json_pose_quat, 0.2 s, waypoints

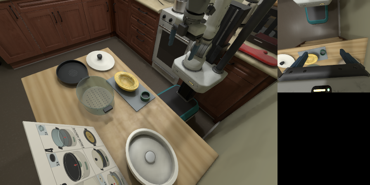R 462 105 1178, 0 0 -100, 0 100 0, 110. Base. Camera 908 390 1499, -39 -47 -79, -82 57 7
{"arm": {"position": [0.462, 0.105, 1.178], "rotation": [0.000, 0.000, 1.000, 0.000], "gripper": 0.110}, "base": [0.000, 0.000, 0.000]}

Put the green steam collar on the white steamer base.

{"base": [0.039, 0.000, 0.000]}
